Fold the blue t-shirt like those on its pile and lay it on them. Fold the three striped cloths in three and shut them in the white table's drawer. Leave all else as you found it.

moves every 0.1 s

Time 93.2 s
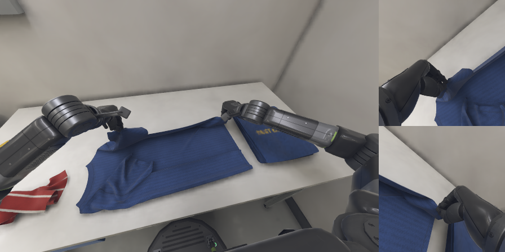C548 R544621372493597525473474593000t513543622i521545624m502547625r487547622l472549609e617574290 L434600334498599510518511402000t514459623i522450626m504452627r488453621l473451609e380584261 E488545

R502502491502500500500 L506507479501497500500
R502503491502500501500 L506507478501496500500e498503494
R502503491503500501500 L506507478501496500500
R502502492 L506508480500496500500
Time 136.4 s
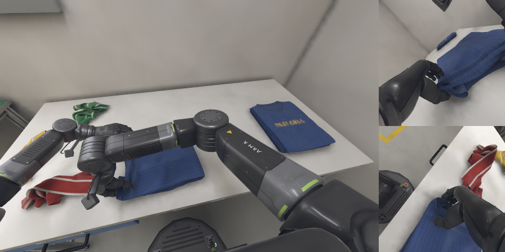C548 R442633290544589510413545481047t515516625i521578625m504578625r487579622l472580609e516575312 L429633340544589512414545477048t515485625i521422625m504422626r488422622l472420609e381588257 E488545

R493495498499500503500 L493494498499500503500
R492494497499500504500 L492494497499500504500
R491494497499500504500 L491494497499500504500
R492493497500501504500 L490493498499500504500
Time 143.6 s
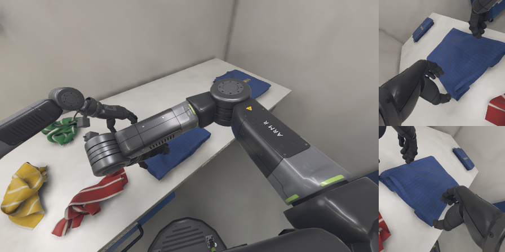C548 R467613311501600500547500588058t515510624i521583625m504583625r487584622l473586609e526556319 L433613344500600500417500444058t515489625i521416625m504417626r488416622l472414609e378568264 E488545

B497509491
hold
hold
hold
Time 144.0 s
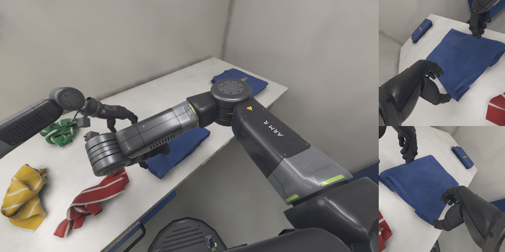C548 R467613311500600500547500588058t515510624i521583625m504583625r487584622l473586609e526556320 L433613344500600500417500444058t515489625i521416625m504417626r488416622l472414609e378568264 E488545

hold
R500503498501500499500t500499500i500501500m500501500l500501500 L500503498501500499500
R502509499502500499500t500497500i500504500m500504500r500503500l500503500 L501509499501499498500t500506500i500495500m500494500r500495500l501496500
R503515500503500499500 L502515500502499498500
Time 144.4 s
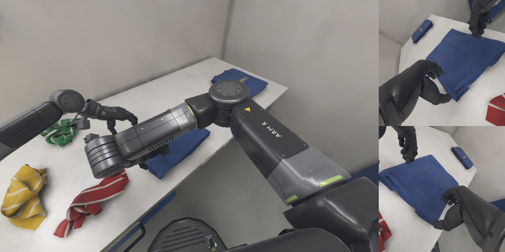C548 R467614311501600501547499588059t515510624i521584625m504584625r487584622l473586609e525557319 L432614344501600501417501444058t515490625i521416625m504417626r488416622l472413609e377569263 E488545

R504519501504500499500i500502500 L502518501503499497500
R504521501504501498500 L502521500503498497500l500499500
R504521500504501498500 L501521500502498497500
R504521500504500498500 L501521500502499496500
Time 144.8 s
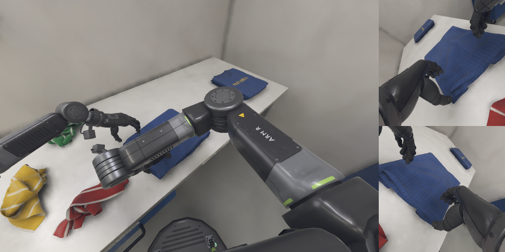C548 R468624312504600507548492587064t515508624i521586625m504587625r487587622l473589609e523562318 L433624344506600504419507442069t515495625i521412625m504411626r488411622l473409609e377574260 E488545

R504520500504500498500e497517496 L502520500503499496500
R503516500e499517497 L502516500
R502513500e499513497 L501512499501499499500
R501510500501500500500e499510498 L502510499
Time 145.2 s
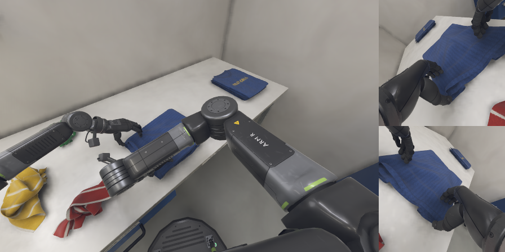C548 R469631312506599510548488587064t515508624i521586625m504587625r487587622l473589609e523568317 L433631345510599507420512442069t515495625i521412625m504411626r488411622l473409609e378579259 E488545

R501508499e499509498 L501508500
R501508499e500510498 L501508499
R501507500e501509498 L501507499
R501508499e501510498 L501508499
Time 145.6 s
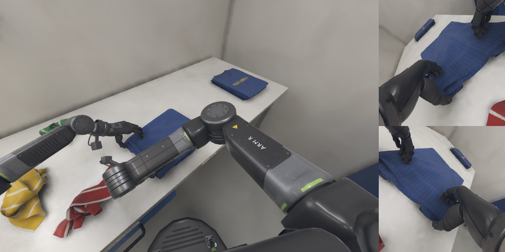C548 R469635312506599511548487587064t515508624i521586625m504587625r487587622l473589609e523572316 L433635345510599507420512441069t515495625i521412625m504411626r488411622l473409609e378580259 E488545

R501508499e501509498 L501507500
R501506499e501507498 L501506500
R501505500e501506498 L501505499
R502505500
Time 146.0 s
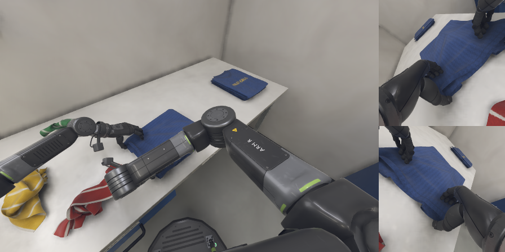C548 R469638313506599511548487587064t515508624i521586625m504587625r487587622l473589609e523575316 L433638346510599507420512441070t515496625i521411625m504411626r488411622l473409609e379581260 E488545

Rt501499500 L501505499t500499500
R501505500 Lm500501500
hold
Rt500503500i500496500m500497500r500497500l500496500 Lt500497500i500503500m500503500r500502500l500503501
Rt500506500i500494500m500495500r500495500l500494500 Lt500495500i500506500m500505500r500504500l500505500
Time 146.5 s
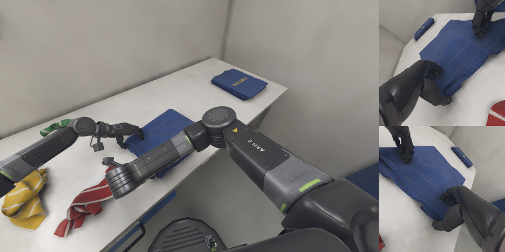C548 R468638313505599511548488587063t515508624i521586625m504587625r487587622l473587609e523575316 L433638346510599507420512441069t515495624i521412625m504412625r488411622l473410609e379581260 E488545

Ri500494500r500495500l500494500 Lm500505500l500504500
Ri500494500m500495500r500495500l500494500 Lt500494500i500505500m500505500r500504500l500503500
Rt501506500i500495500m500495500r500495500l500494500 Li500505500m500505500r500505500l500505500
Ri500495500m500495500r500495500l500494500 Lt500494500i500505500m500505500
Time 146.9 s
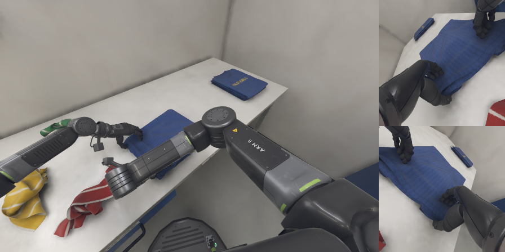C548 R468638313505599511548488587057t514509624i521580625m504582625r487581622l473580609e523575316 L433638346509599507420512441062t515494624i521417625m504416625r488416622l473415609e379581260 E488545

Ri500495500m500495500r500495500l500494500 Lt500494500i500505500m500505500r500505500l500504500
Rt501506500i500495500m500496500r500495500l500494500 Lt500494500i500505500m500505500r500505500l500504500
Rt501507500i500495500m500496500r500495500l500495500 Lt500494500i500505500m500505500r500505500l500504500
Ri500495500m500496500r500495500l500495500 Lt501494501i500505500m500505500r500505500l500504500
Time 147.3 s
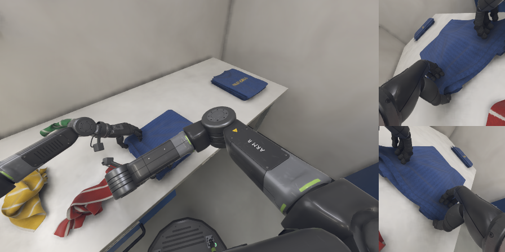C548 R469638313505599511548488587051t515510624i521575625m504577625r487575622l473572609e523575316 L433638346510599507420512441054t514490624i521422625m504421626r488422622l473422609e379581260 E488545

Ri500495500m500496500r500494500l500495500 Lt501494501i500505500m500505500r500506500l500504500
Rt500506501i500495500m500496501r500494500l500495500 Lt501494500i500505500m500505500r500506500l500504500
Rt500506501i500495500m500496501r500494500l500495500 Li500505500m500505500r500506500l500504500
Rt500507500i499495500m500496500r500494500l500495500 Lt500494500i500505500m500505500r500506500l500504500
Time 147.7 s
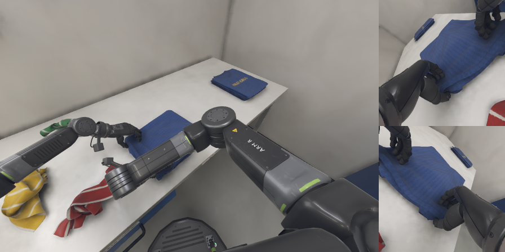C548 R469638313505599511548488587043t515513625i522570626m504572625r487568622l472565609e523575316 L433638346510599508420512441043t515485624i521428626m504427625r488430622l473428609e379581260 E488545

Rt500508500i499494500m500495500r500494499l500495500 Lt500494500i500506500m500505500r500506500l500505500
Rt500508500i500494500m500495500r500493499l500495500 Lt500494500i500506500m500505500r500506500l500505500
Rt500507500i500493500r500494500l500495500 Lt500494500i500506500m500506500r500506499l500505500
Rt500507499i500493499m500495500r500495500l500495500 Lt500494500i500507500r500506499l500505500
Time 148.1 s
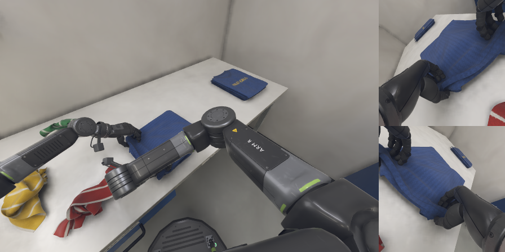C548 R469638313506599511548487587033t515519625i521565626m504567625r487562622l472559609e523575316 L433638346510599508420513441034t515480624i521432626m504431626r488437622l472433609e379582260 E488545

Rt500508499i500492499r500494500l500495500 Lt500494500i500508499m500506500r500506500l500505500
Rt500507500i500497499m500496500r500494499l500495500 Lt500494500i499508499m500506500l500506500
Rm500496500r500494499l500495500 Lt500494500i499508499m500506500r500505500l500506500
Rt500506500m500496500r500494500l501496500 Lt499493499i500507499m500506499r500506500l500506500
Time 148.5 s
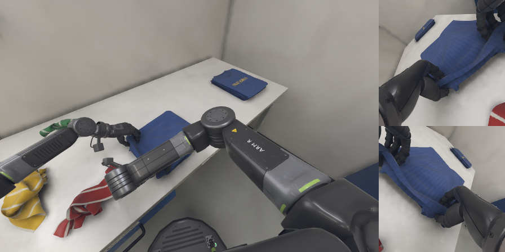C548 R469638313506599512548486587023t515525625i521562626m504564625r487556622l472552609e522575316 L433638346511599508420513441023t516475625i521437626m504436626r488443622l472440609e379582259 E488545

Rt500508499m500501500r500495500 Lt499493499i500508499m500501499r500506500l500506500
Rt500508499m500501500r500494500 Lt499493499i500502499r500506499l500506500
Rt499508500r501494499 Lr500506499l500506500
Rt499507500m500501501r501497499 Lt499494500
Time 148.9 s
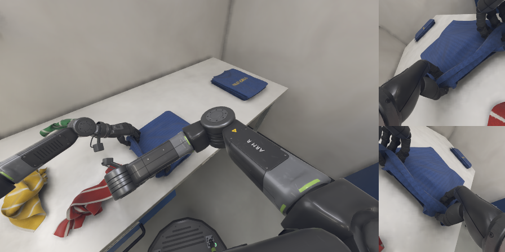C548 R469638313506599512548486587019t516530625i521563626m504564625r487552623l473549609e522575316 L433638346511599508420513441017t516469625i521439626m504437625r487450622l472449610e379582259 E488545

Rt500510497i499494498m500498500r501505498l500509500 Lt499494499
Rt501524491i499486496m501493498r500504499 Lt499493499
Rt503534484i499479493m501490497 Lt499496499r500495500l500497500
Rt503532484i499481493m500490497r501497499l500502500 Lt501484495i499509497m500503499r500492499l501491500
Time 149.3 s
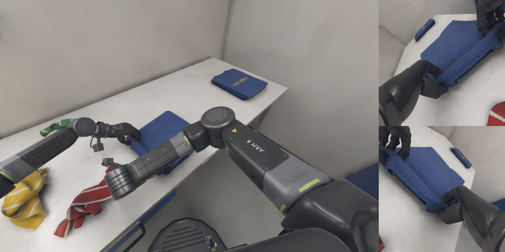C548 R469638313506599512548486587006t517539623i521559625m504562624r487556622l473557609e523575316 L433638346511599508420513441015t516467625i521438626m504437625r487451622l472451610e379582259 E488545

Rt503528485 Lt503471488i499517494m500507497
Rt503529485i499481492m500492497r501495498l500499500 Lt504465482i499521491m500510496
Rm501491497 Lt503471484i499519492
Ri499480492l500499500
Rl500499500 Lr500502500
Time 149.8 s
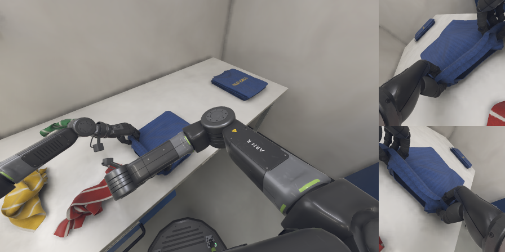C548 R469638313506599512548486587004t518540623i524558625m505560624r488553621l473557609e523575316 L433638346510599508420513441003t517458622i523441625m504440623r487443622l473442610e379582259 E488545

Rt502530484m500491497 Lt503471485l500501500
Rl500499500
Lm501507498
Li497519492
Ri496480492 Lt503471484i497520492
Lm500508497
Rt502531484l500499500
Rm500491497
Lr501502500
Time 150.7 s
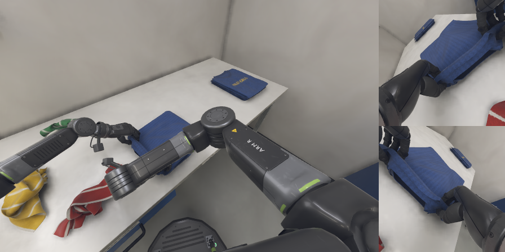C548 R469638313506599512548486587003t518540623i523558626m504559625r488553621l472555609e523575316 L433638345511599508420513441002t516458622i520441625m504441624r487444622l473443610e379582260 E488545

hold
Rm501490496
Ri496479491 Ll500501500
hold
Ri495480491
Rt501532483i492482492
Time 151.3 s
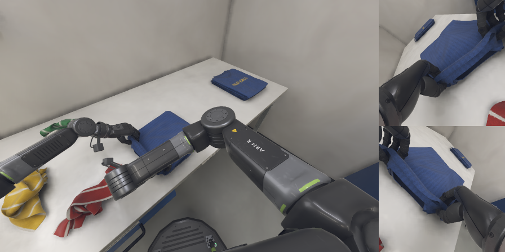C548 R469638313506599512548486587003t519540623i529555625m505559625r488553621l472555609e523575316 L433638345511599508420513441002t516458623i520441625m504441624r488444622l473444610e379582260 E488545

hold
hold
Ri499479491
hold
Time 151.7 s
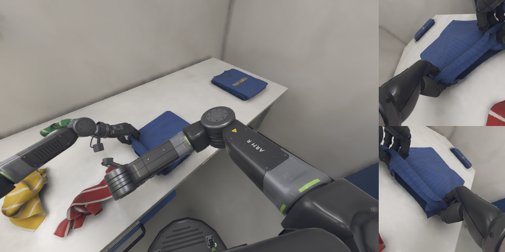C548 R468638313506599512548486587003t515541623i517558625m504559625r488553621l472555609e523575316 L433638345511599508420513441002t516458623i520441625m504441624r488444622l473444610e379582260 E488545

hold
hold
hold
R502502499 L500501500
R503498499498500500500 L500498500
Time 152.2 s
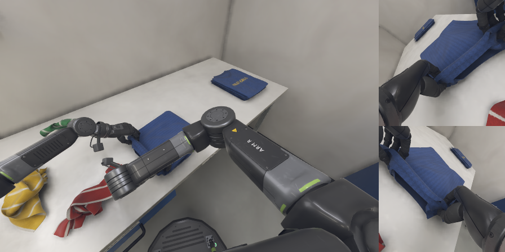C548 R469637313506599512548487587003t514541623i516558625m504559625r488553621l472555609e523575316 L433638345511599508420513441002t516458623i520441625m504441624r488444622l473444610e379581260 E488545

R503494500e502492503 L501493501
R503489500499500501500e501487504 L501488502499499502500
R503486500499500501500t506531484e502487504 L502485502t504470484i500521492
R503484500498500501500e503488504 L502484501
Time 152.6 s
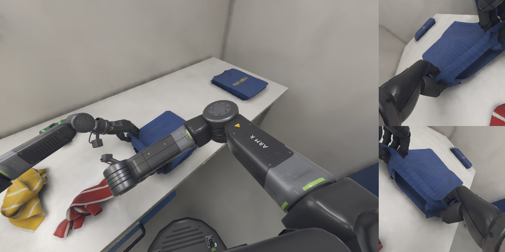C548 R470633313505599510547489587002t514541623i516558625m504558624r488552621l472555609e524571317 L434633346509599506420511441002t516458623i520441626m504441624r488444622l473444610e379579260 E488545

R502485500e502488504 L502484501499500501500r500502499
R502485500499499501500l500499500e502488503 L502484501
R502485500e503488503 L502485501499500501500i499521491m501508497l500501500
R503485500499500500500e503488503 L502484502499499502500
